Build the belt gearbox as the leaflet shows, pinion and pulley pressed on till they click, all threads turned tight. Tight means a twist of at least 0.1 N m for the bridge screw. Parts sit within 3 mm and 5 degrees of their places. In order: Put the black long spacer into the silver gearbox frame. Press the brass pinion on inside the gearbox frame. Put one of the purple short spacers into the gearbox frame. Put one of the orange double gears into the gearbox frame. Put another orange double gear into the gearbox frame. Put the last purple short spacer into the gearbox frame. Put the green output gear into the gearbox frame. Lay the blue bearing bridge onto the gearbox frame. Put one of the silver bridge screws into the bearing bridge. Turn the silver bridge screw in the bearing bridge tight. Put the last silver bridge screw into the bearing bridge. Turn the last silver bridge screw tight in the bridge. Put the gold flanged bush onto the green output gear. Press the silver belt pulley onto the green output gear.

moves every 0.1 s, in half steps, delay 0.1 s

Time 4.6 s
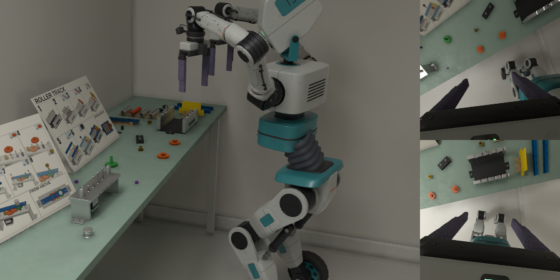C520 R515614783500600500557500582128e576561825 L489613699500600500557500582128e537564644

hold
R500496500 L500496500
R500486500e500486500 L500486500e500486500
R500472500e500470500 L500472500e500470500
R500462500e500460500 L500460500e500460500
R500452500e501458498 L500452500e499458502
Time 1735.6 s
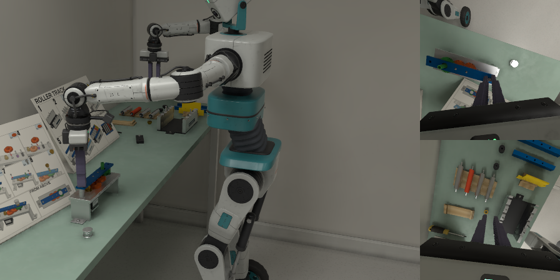C520 R438642815500600500600500494020e510570835 L414659574500600500518500402010e488582577

hold
L500498500500500500510
L500498500498500499506
hold
hold
L500500500
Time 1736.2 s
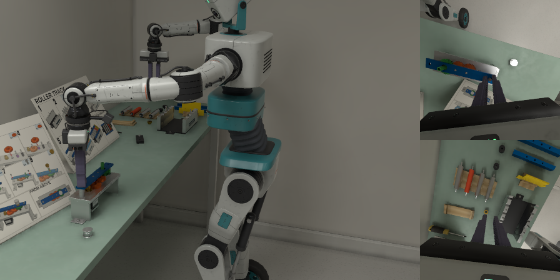C520 R438642815500600500600500494020e510570835 L414659574501600500517500401019e488582577

hold
L500502500500492500500
L500502500500454500500
L500502500500412500500
L499500502499394502500
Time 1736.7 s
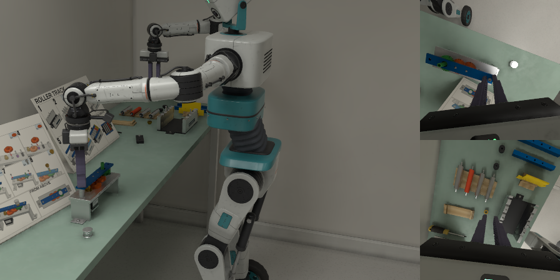C520 R438643815500600500600500494020e510570835 L414659574501600500532499405016e488582577

L500500500499392502500
L500500500500392500500
L500500500500392500500
L500500500500392500500
L500500500500392500500
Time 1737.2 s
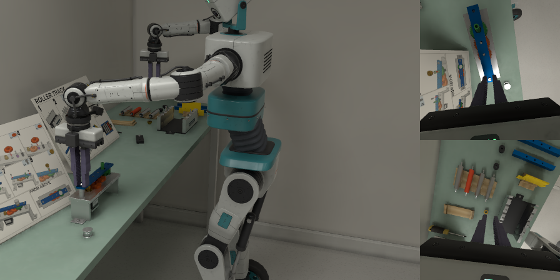C520 R438642815500600500600500494020e510570835 L414659574500600500598500479016e488582577

L502500501500392500500
L500500500500392500500
L500500500500392500500
L500500500500392500500
L500498500500392500500
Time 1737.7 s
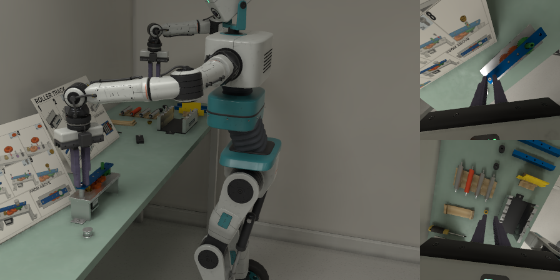C520 R438642815500600500600500494020e510570835 L414659574500600500567500574016e488582577

L500500500500390500500
L500500500500390500500
L500500500500392500500
L502500501500392500500
L500500500500392500500
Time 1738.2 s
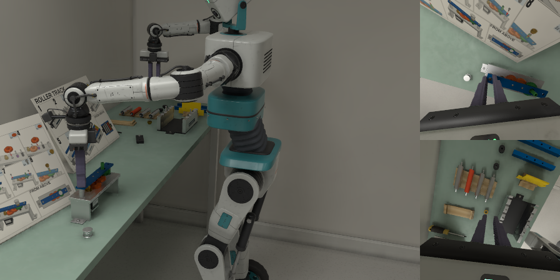C520 R438642815500600500600500494020e510570835 L414659574500600500469500595016e488581577

L500500500500392500500
L500500500500392500500
L500500500500392500500
L500500500500392500500
L500500500500392500500
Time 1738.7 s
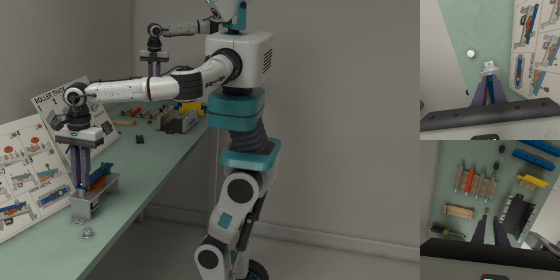C520 R438642815500600500600500494020e510570835 L414659574500600500402501521016e488582577

L500500500500392500500
L500500500499392502500
L500500500499392502500
L500500500500392500500
L500500500500398500500
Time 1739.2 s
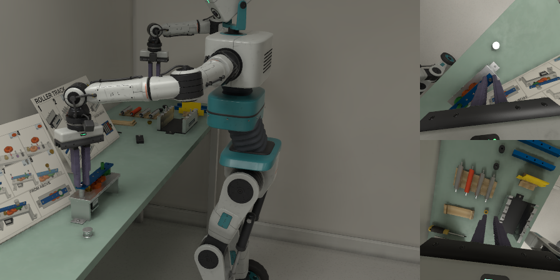C520 R438642815500600500600500494020e510570835 L414659574500600500433500426016e488581577

L500500500500438500500
L500500500500480500500
hold
L500500500500500500484
hold
hold
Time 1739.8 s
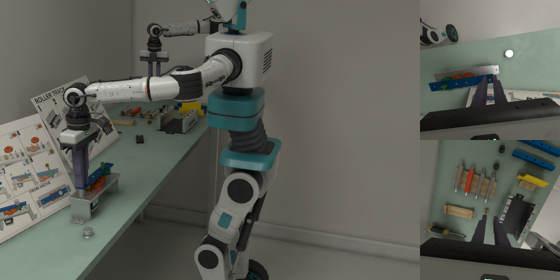C520 R438642815500600500600500494020e510570835 L414659574500600500476500403016e488581577

hold
hold
hold
L500500500500508500500
L500500500500546500500
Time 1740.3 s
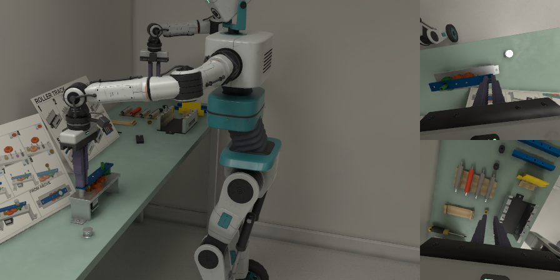C520 R438642815500600500600500494020e510570835 L414659574500600500476500403010e488581577

L500500500500588500500
L500500500500606500500
L499500502500608500500
L499500502500608500500
L501500503501608498500
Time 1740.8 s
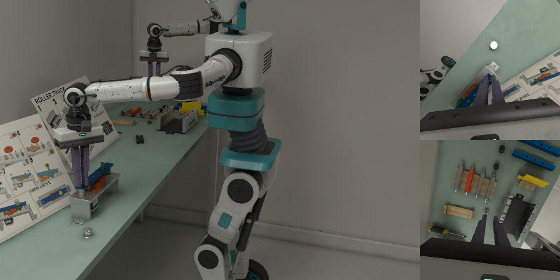C520 R438642815500600500600500494020e510570835 L414659574500600499415500447010e488581577

L501500503501608498500
L501500503503608499500
L503500503503610499500
L503500503501610498500
L504500501501608498500
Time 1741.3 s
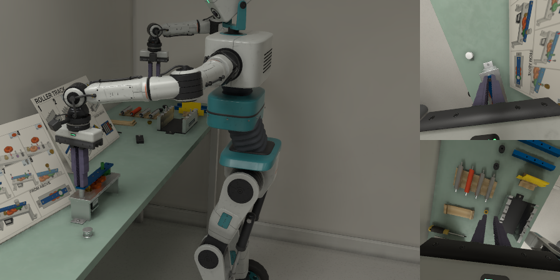C520 R438642815500600500600500494020e510570835 L413659574500600500412500547010e488581577

L504500501501608498500
L506500502501608498500
L506500502498608499500
L506500500498608499500
L504500500499608497500
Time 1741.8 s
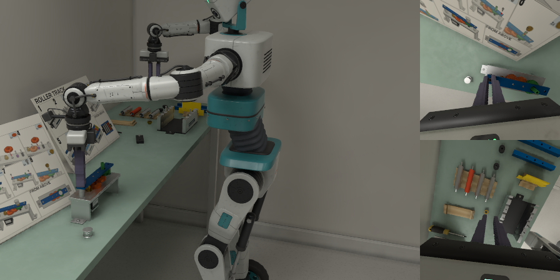C520 R438643815500600500600500494020e510570835 L413659574499600500497500600010e488581577

L504498500500608496500
L505498498499608497500
L505498498500608500500
L505498498500608500500
L503498497499608497500
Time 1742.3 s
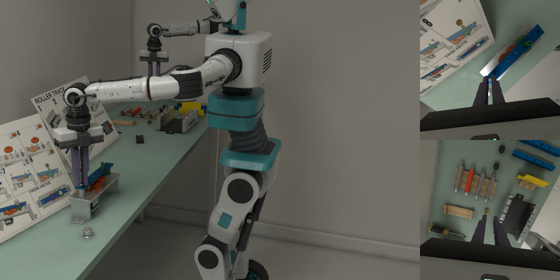C520 R438643815500600500600500494020e510570835 L413659574499600500585500553010e488581577

L503498497498608499500
L503498497498608499500
L501498496498608499500
L501498496500608500500
L501498496500608500500
